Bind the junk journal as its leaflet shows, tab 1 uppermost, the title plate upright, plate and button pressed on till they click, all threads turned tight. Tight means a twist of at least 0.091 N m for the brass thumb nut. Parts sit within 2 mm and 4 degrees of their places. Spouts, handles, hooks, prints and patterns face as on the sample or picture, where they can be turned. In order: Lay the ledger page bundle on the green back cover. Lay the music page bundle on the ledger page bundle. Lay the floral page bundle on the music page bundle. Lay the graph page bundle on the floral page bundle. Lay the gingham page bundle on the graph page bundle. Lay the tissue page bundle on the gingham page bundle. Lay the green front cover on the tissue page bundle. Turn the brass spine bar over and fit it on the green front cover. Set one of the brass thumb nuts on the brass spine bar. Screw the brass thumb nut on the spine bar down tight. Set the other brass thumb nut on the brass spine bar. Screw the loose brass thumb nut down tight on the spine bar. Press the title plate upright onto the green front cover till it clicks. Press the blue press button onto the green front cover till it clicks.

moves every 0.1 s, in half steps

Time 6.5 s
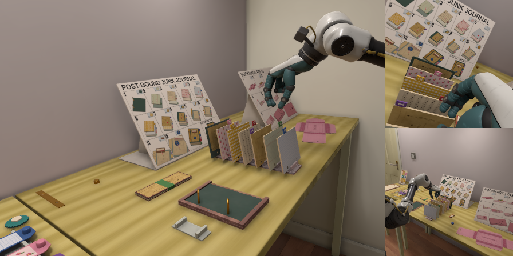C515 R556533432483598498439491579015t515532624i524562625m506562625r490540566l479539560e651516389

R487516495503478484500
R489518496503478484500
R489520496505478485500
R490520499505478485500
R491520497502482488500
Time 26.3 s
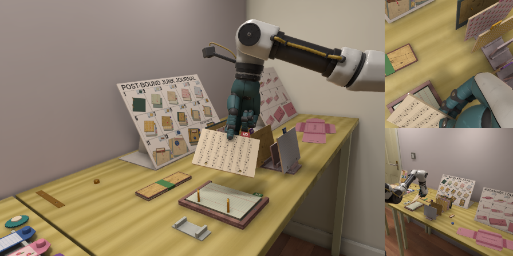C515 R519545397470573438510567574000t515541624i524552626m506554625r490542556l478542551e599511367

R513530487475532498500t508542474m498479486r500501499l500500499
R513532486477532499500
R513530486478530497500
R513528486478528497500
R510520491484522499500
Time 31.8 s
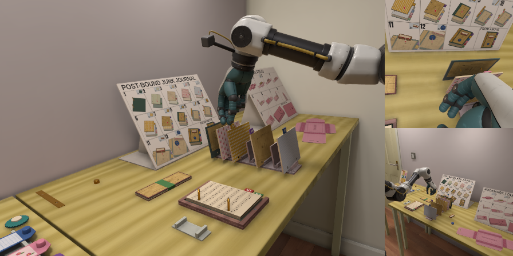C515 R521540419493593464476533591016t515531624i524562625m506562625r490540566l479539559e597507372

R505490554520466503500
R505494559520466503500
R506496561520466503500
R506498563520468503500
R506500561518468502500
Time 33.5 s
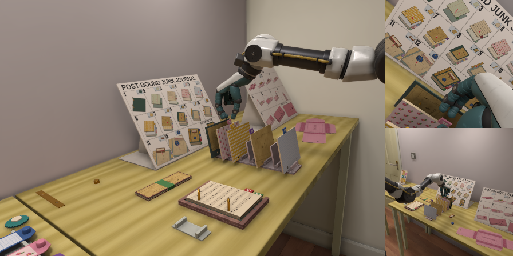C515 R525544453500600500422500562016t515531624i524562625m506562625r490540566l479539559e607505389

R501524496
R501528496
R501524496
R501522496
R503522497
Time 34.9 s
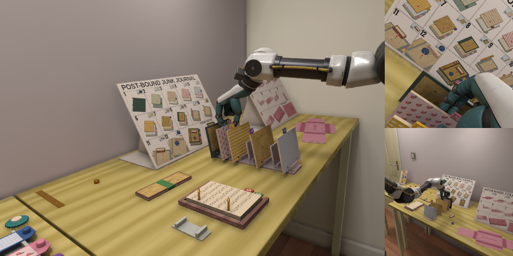C515 R525553453500600500422500563016t515531624i524562625m506562625r490540566l479539559e607506388

hold
R501496496
hold
Rt500503501i500495500m500495500
hold
Rt500504500i499494500m500494500
Rt500506500i499494500m500494500
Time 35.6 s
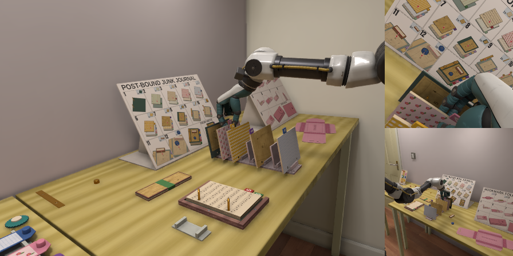C515 R526553453500600500422500563006t515535625i524556626m506556626r490540566l479539559e607506388

Rt500506500i500494500m500494500
Rt500505500i500495500
Rt501509497i499495498m500496497r500500499
R501498498t503526488i497488494m499488493r500500497l500500498
Rt506540476i495481489m498481487
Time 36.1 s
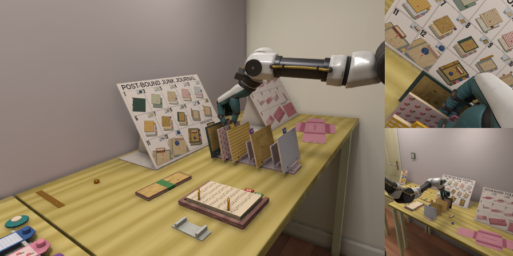C515 R525553453500600500422500563000t515539624i524552625m507553625r490540564l479539558e607506388

Rt507543473i494479488m497479486r500500497l501500497
Ri494477488m497478486r500500497
Rr500500497l501501498
R501486498i494477488r500500497l500500498
R498472499r500500497l500500498
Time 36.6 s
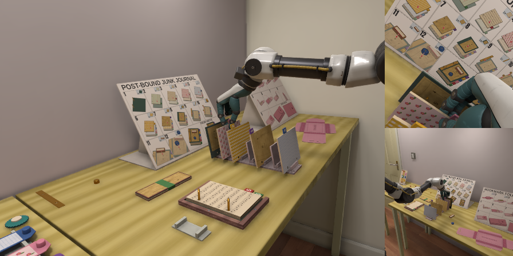C515 R525552453500600500422500563000t515541624i524552625m506553625r490540560l479540555e607506388

R488460492
R474454472r500501497l500501498
R454452448
R442452429
R433454418r500501499l500501499
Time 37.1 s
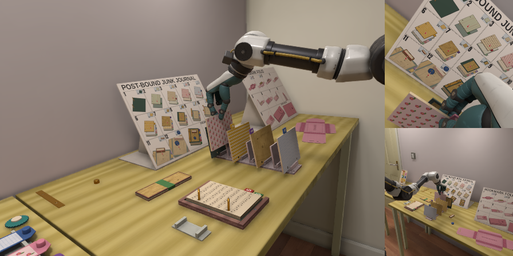C515 R517543445500600500422500563000t515541624i524552625m506553625r490541557l478541552e601505383

R432456413
R436458415498502499500
R446462418492510497500r499501499
R461470428486520497500
R482480443480526497500
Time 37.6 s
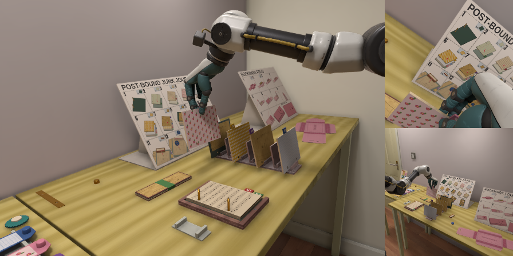C515 R502533423501600493428505569000t515541624i524552625m506553625r490542556l478542551e588500371

R499492460477530499500
R508496471475532498500
R511500474475532498500
R512500477477532499500
R515502475478532497500
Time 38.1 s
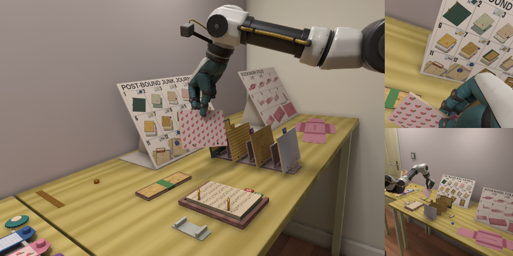C515 R503533415498596473450522584000t515541624i524552625m506553625r490542556l478542551e585498369

R517504476476532496500
R519506477476532496500
R520508479475532498500
R520512477475532498500
R520514477476532496500
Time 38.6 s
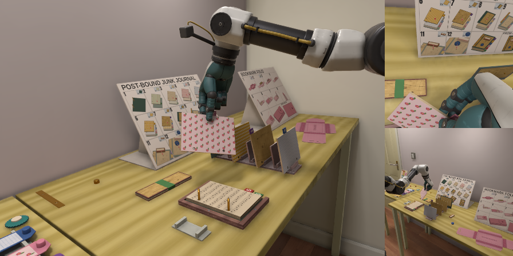C515 R507536409490589455476542587000t515541624i524552625m506553625r490542556l478542551e587500369

R521516476478532497500
R520518477478532497500
R523522476475532498500
R525522477475532498500
R525524477476532496500
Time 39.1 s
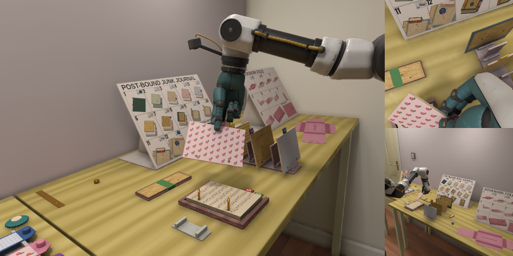C515 R512541404478579443499558581000t515541624i524552625m506553625r490542556l478542551e591504369

R525528477478530497500
R527530476477530499500
R527532476475532498500
R527530476475532498500
R527530476476532496500
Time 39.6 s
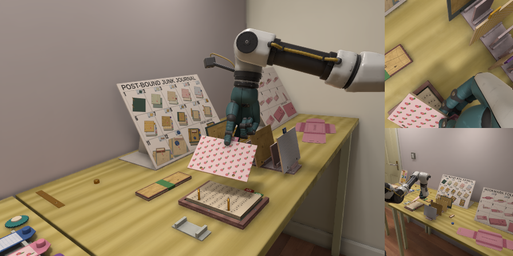C515 R518550397461566436523575562000t515541624i524552625m506553625r490542556l478542551e599510369

R527530476478532497500
R525528477480530497500
R520522479484522499500
R513512487489512501500
R506504494494506500500
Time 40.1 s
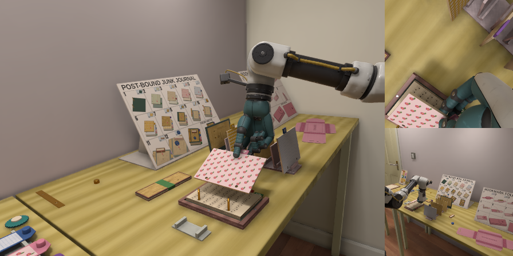C515 R523556393449557436535582545000t515541624i524552625m506553625r490542556l478542551e607515369

hold
Rt507541475i494476487r500501500l500500499
hold
hold
R496504492491500508500
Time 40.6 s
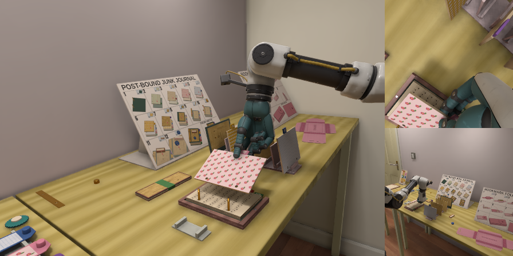C515 R523556393449557436536582545000t515540624i523552625m506552625r490543556l478542551e607515369

R490514486482500515500
R488520485476502519500
R490520486476502519500
R494522487482500515500
R495522490488500511500
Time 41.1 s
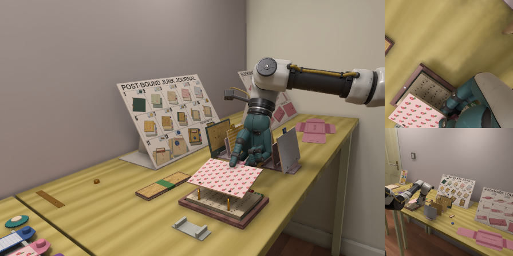C515 R520560390442537428524593529000t515540624i523552625m506552625r490543556l478542551e611516373

R496518492494500506500
R499514496
R501510498
R503510499
R503514499
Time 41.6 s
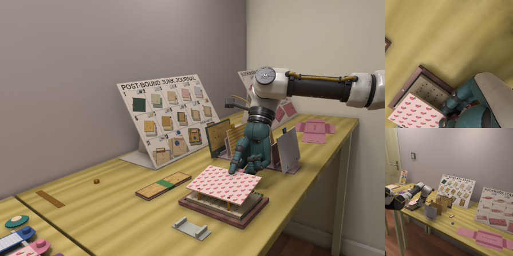C515 R519565389441534426521594526000t515540624i523552625m506552625r490543556l478542551e611516373

R503518499
R501516498
R499510497503500499500
R501504498
hold
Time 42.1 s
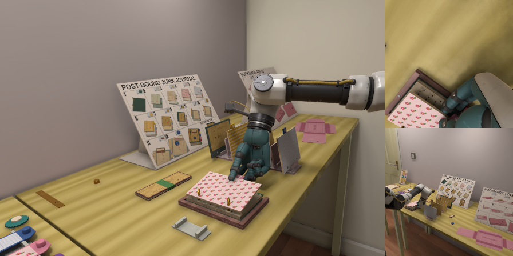C515 R519569389441535427522594527000t515540624i523552625m506552625r490543556l478542551e610515373

hold
hold
hold
R501494496503500497500t505532483i496481491m498483490
R501494496508500494500t501512496i499493498m499494497
R499492496511500493500t500499500i500501500m500501500
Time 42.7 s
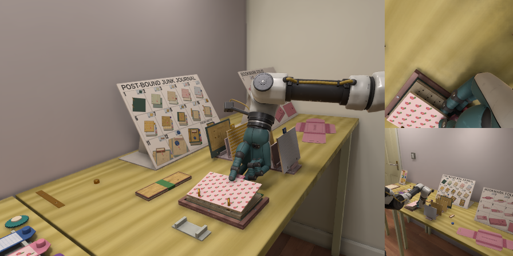C515 R519569389442539428524592530000t515539624i523553626m506553625r490543556l478542551e610515372

R499490496511500491500t500497500i500503500m500503500
R499490497513500492500t500496500i500506500m500505500
R501490498514500490500t500493500i500509500m500509500r500498503l501499504
R507492504512500489500t500495500i500507500m500506500r500497504l500499503
R513492513511500491500i500503500r500500505l501498505
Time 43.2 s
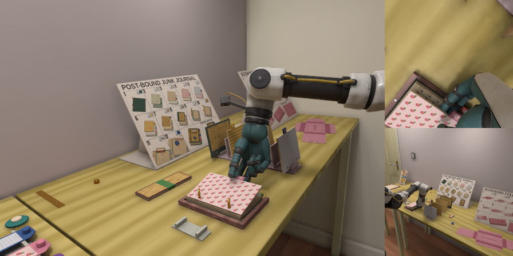C515 R520568390446551433532586540015t515532624i523562626m506562625r490541559l478541554e607515368

R516494516511500491500r500500503l500499503
R516492516514500490500r500500502
R510472508517498487500r500500502l500500502
R506448502522498484500r500500502
R503430499526492486500r500500502l501500502
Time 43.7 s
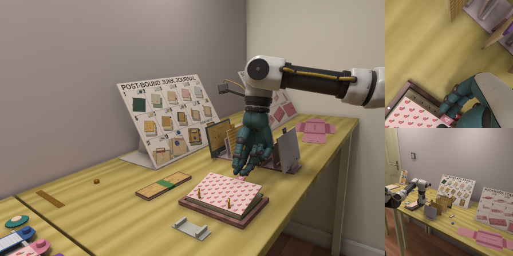C515 R523563394452564440539577551015t515532624i523562626m506562625r490541563l478539557e605515366

R506432500527484488500r500500502
R511442504526476492500l501500501
R516454508522470497500r500500501l500500501
R520462511521466501500r500499501
R520466511520466503500
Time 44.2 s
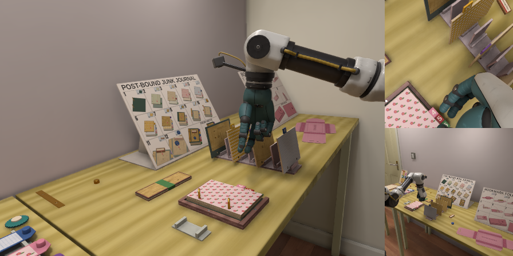C515 R527550396469579447527560575015t515532624i523562626m506562625r490541565l478539559e603515362

R520468511520466503500
R520470509518466502500
R520472509519466500500
R521472512521466501500
R525474515520466503500
